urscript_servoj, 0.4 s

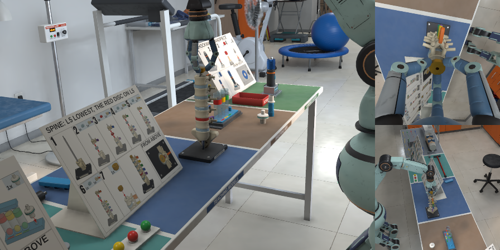R joints 6 22 85 1 65 -165, 520 -58 297, 0 0 -100, -93 37 0, 26, tips 0 -21 146, 18 10 146, -19 10 145. Torso joints 272. Base. Camera -124 1202 590, 46 -83 -32, -88 -47 -5
servoj([0.1103, 0.3894, 1.4818, 0.0125, 1.1347, -2.8750])
rq_move(208)
set_thumb([0.000, -0.021, 0.146])
set_index([0.018, 0.010, 0.146])
set_middle([-0.019, 0.010, 0.145])
set_torso([0.272])
set_base([0.000, 0.000, 0.0000])

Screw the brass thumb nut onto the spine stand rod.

servoj([0.1107, 0.3901, 1.4887, 0.0124, 1.1284, -2.8754])
rq_move(234)
set_thumb([0.000, -0.013, 0.143])
set_index([0.010, 0.005, 0.142])
set_middle([-0.010, 0.005, 0.141])
